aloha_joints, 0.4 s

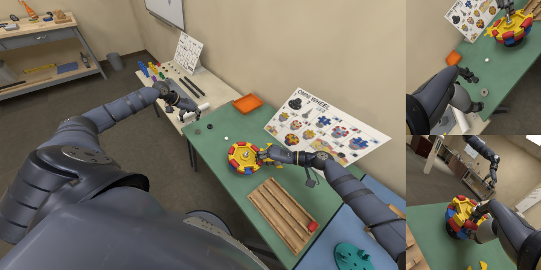R joints 45 38 -66 78 123 -56 -87, 491 -81 918, -3 42 -91, -6 91 42, 19, tips 15 30 124, 23 63 125, 7 64 125, -10 43 56, -22 42 51. L joints 27 61 -32 96 84 -58 -32, 518 329 978, 0 -1 -100, -68 73 -1, 61, tips 15 -9 125, 24 -85 126, 6 -85 126, -10 -40 66, -21 -39 59. Torso joints 820. Base. Camera 114 34 1521, 51 28 -81, 47 -88 0
[0.465, 1.066, -0.557, 1.678, 1.458, -1.013, -0.562, 0.63, 0.015, -0.009, 0.125, 0.024, -0.085, 0.126, 0.006, -0.085, 0.126, -0.010, -0.040, 0.066, -0.021, -0.039, 0.059, 0.781, 0.672, -1.153, 1.356, 2.140, -0.975, -1.521, 0.20, 0.015, 0.030, 0.124, 0.023, 0.063, 0.125, 0.007, 0.064, 0.125, -0.010, 0.043, 0.056, -0.022, 0.042, 0.051, 0.820, 0.000, 0.000, 0.000]

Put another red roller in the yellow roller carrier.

[0.464, 1.067, -0.557, 1.678, 1.458, -1.012, -0.561, 0.64, 0.015, -0.009, 0.125, 0.024, -0.085, 0.126, 0.006, -0.085, 0.126, -0.010, -0.040, 0.066, -0.021, -0.040, 0.059, 0.784, 0.679, -1.153, 1.371, 2.138, -0.973, -1.511, 0.25, 0.015, 0.026, 0.124, 0.023, 0.066, 0.125, 0.007, 0.067, 0.125, -0.010, 0.043, 0.056, -0.022, 0.042, 0.051, 0.820, 0.000, 0.000, 0.000]
